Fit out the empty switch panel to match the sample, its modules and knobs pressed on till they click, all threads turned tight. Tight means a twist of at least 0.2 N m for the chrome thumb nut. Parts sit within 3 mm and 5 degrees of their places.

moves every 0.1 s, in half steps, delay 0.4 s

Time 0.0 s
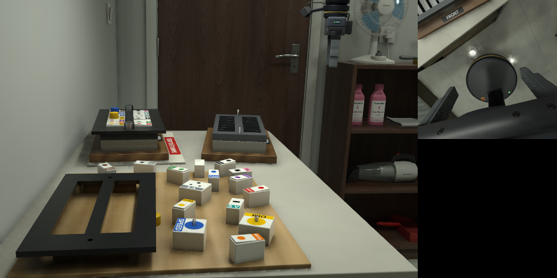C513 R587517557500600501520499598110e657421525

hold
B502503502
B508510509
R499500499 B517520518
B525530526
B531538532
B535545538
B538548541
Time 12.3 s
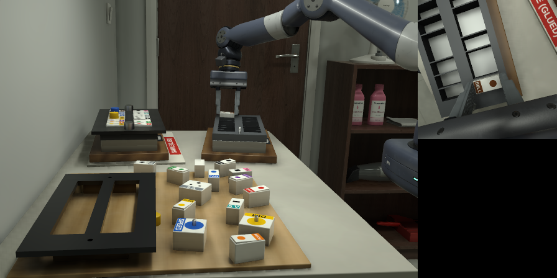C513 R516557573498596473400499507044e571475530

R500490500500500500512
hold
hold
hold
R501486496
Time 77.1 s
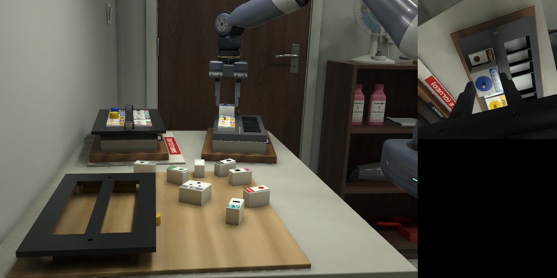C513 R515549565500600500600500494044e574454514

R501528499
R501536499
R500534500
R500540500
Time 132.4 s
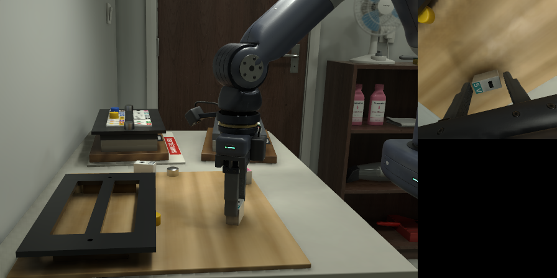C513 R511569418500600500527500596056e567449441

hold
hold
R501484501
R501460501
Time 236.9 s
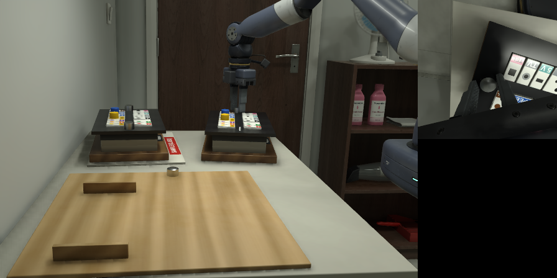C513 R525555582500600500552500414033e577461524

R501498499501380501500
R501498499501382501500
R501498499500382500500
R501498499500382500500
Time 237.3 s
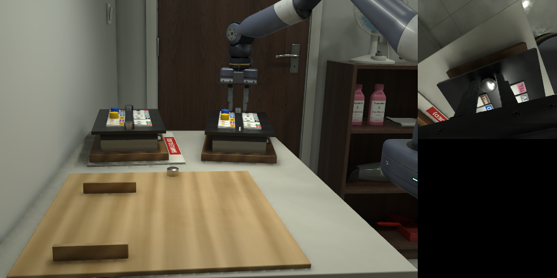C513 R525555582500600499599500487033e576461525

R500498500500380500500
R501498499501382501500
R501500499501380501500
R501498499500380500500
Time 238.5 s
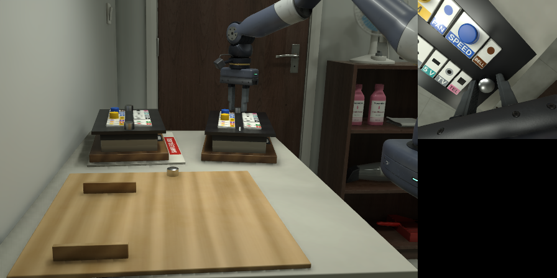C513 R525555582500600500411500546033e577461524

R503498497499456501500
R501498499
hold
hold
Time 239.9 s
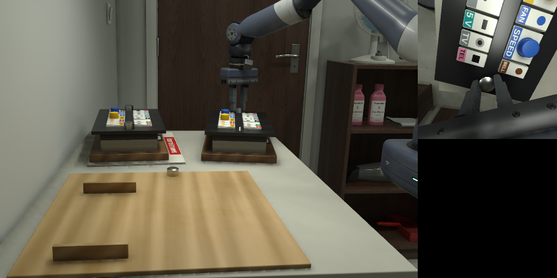C513 R525555582501600500413500450025e576461524

R497498497500618500500
R497498497500620500500
R497498497500622500500
R496498499500620500500
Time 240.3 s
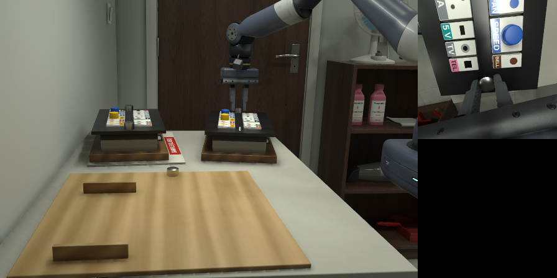C513 R525555582500600500400500496024e577461525

R496498499500620500500
R496498499500618500500
R494498500500620500500
R494498500499622501500
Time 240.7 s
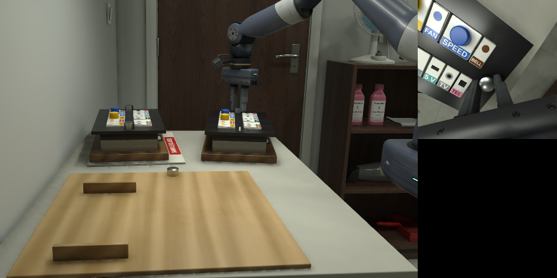C513 R526555582500600500434500575024e577461524

R494498500499620501500
R496498501501620501500
R496498501501620501500
R496498501501622501500
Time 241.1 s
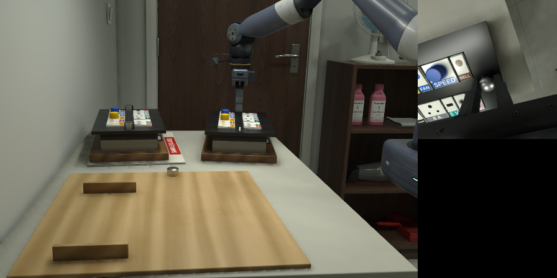C513 R526555582501600500506500600025e577461524

R497498503500620500500
R497498503500620500500
R497498503501622499500
R497498503501622499500
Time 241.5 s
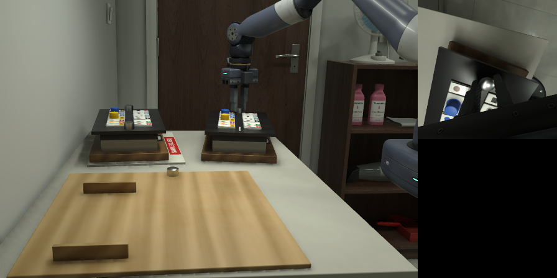C513 R525555581500600499588500548024e577461524

R500498503501620499500
R500498503501620499500
R500498503500618500500
R501498501500620500500
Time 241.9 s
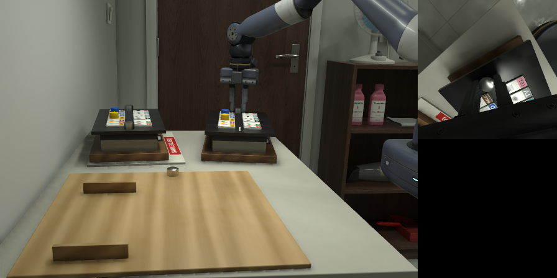C513 R525555581500600499596500471025e577461524

R500498500499620499500
R500498500499622499500
R500498500500592500500
R500498500500544500500
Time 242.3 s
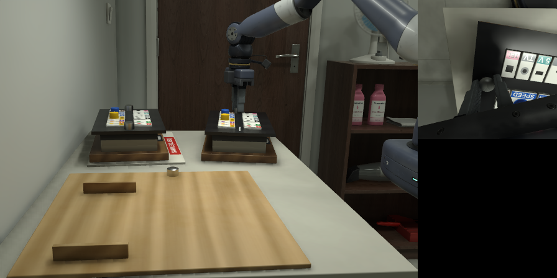C513 R525555581500600500538500407025e577461524

hold
hold
R501498499500500500510
R501498499500500500509
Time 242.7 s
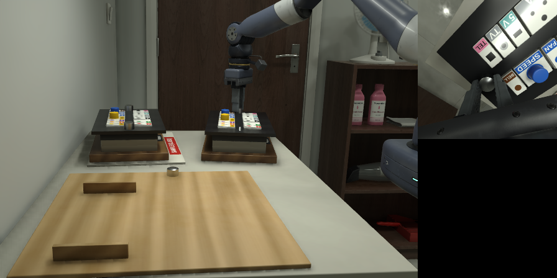C513 R525555582500600500448500415024e577461524

hold
hold
R501498499500492500500
R501498499500456500500
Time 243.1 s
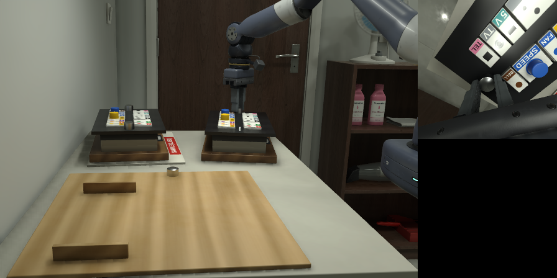C513 R525555582500600500443500418030e576461524

R501500499501416501500
R501500499501396501500
R501498499500392500500
R500498500500394500500
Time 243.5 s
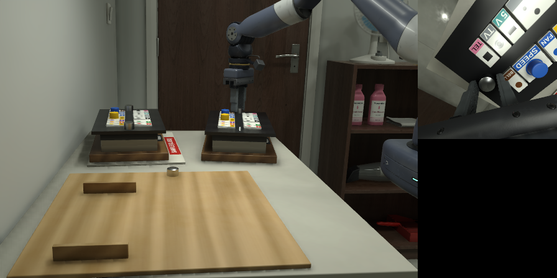C513 R525555582500600500444500417033e576461524

R500498500499394501500
R501498499499394501500
R501498499501394501500
R501498499501394501500
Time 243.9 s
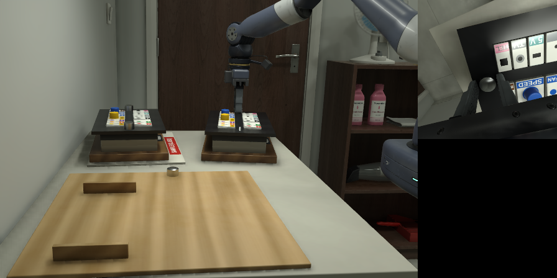C513 R525555582500600500512500401033e576461524

R501498499500394500500
R501498499500394500500
R501498499501396501500
R501498499501394501500
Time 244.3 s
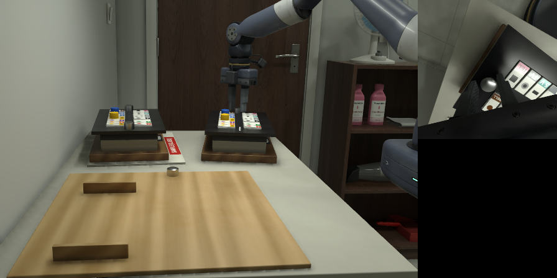C513 R525555582500600500580500440033e576461524

R501498499500394500500
R501498499500394500500
R501498499500400500500
R501498499500440500500
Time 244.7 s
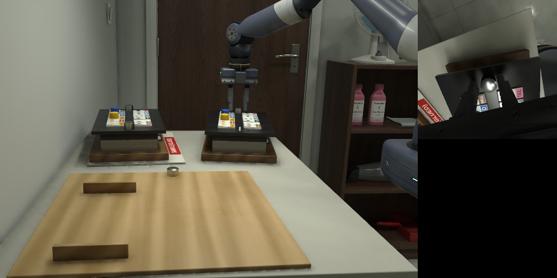C513 R525555582500600500599500514033e577461524

R501500499500478500500
hold
R501498499
R501498499500500500480
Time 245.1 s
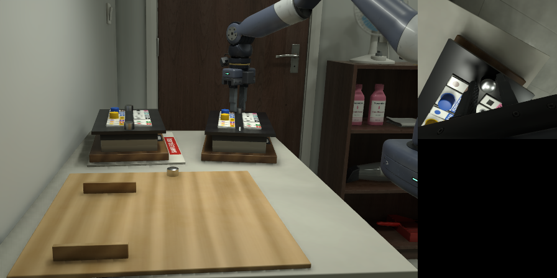C513 R525555582500600500560500580033e577461524

hold
hold
hold
R501498499500508500500
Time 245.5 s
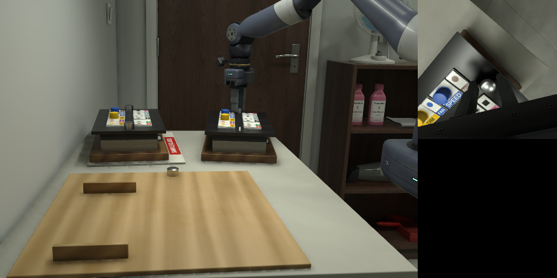C513 R525555582500600500552500585033e576461524

R501498499500540500500
R501498499500572500500
R500498497500588500500
R500498497500592500500
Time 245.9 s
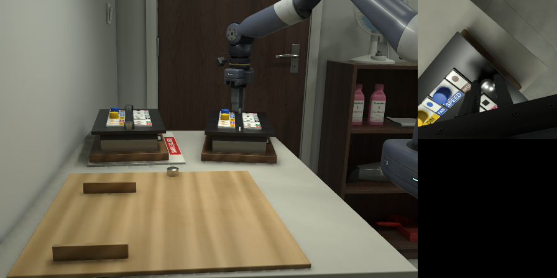C513 R525555582500600500552500585025e576461524

R500498497500590500500
R500498497500590500500
R499498499500592500500
R497498497499592499500
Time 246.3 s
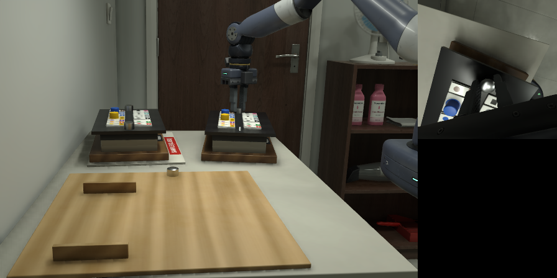C513 R525555582500600500584500554025e577461525

R497498497499590499500
R497498497500590500500
R497498497500592500500
R496498499500592500500
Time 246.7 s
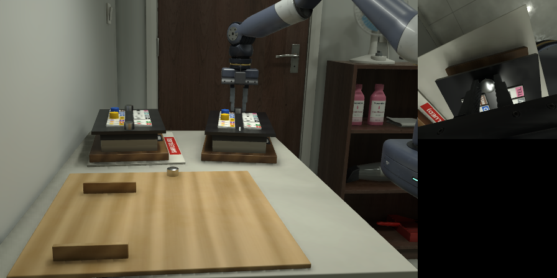C513 R525555582500600500599500488025e577461524

R496498499500592500500
R496498499500594500500
R496498499500596500500
R499498501500588500500
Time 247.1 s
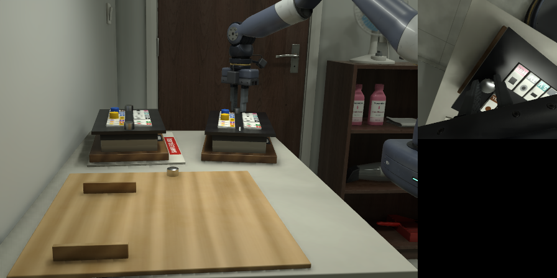C513 R526555582500600500569500428025e577461524

R500498500500556500500
hold
hold
hold
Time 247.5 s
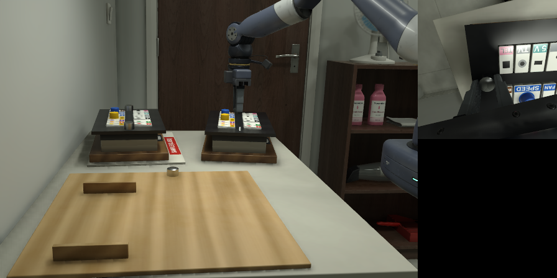C513 R525555582500600500508500400026e576461524

R503498500500524500500
R503498500500548500500
R501498499500556500500
R501498499500554500500
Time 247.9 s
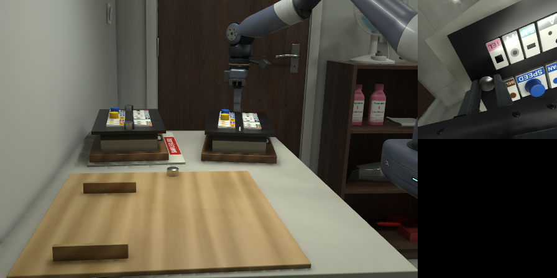C513 R525555582500600500484500401025e576461524

R501498499500534500500
R501498499500514500500
hold
hold
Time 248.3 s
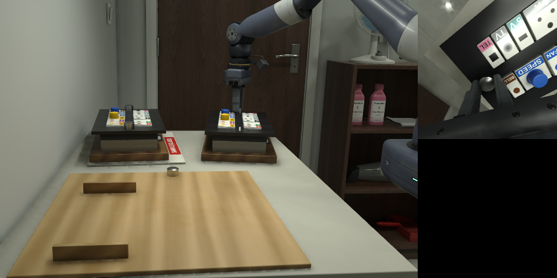C513 R525555582500600500458500409025e577461524

R501498499500504500512
hold
hold
hold
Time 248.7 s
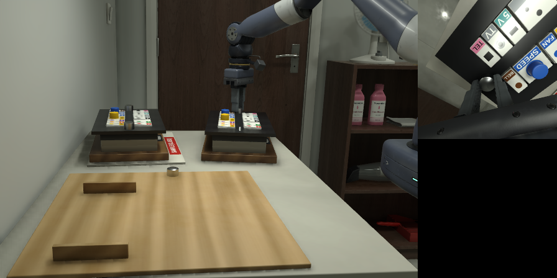C513 R525555582500600500446500416025e577461524

R500486497500498500500
R500462494500496500500
R492446477500482500500
R481450446500456500500
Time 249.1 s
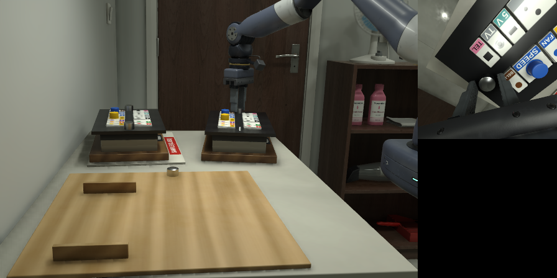C513 R525555582500600500445500417037e577461524

R468468422500436500500
R466486411500428500500
R466500411500426500500
R466502411500426500500
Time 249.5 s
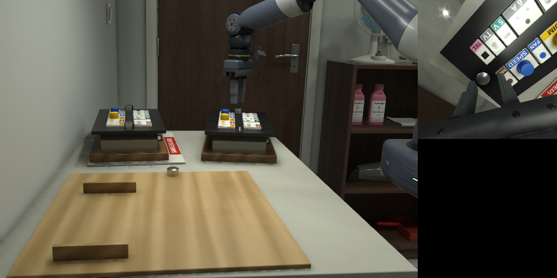C513 R524549580500600500450500413037e577458522

R464502412499424501500
R466502411499424501500
R466502411500426500500
R464504409500424500500
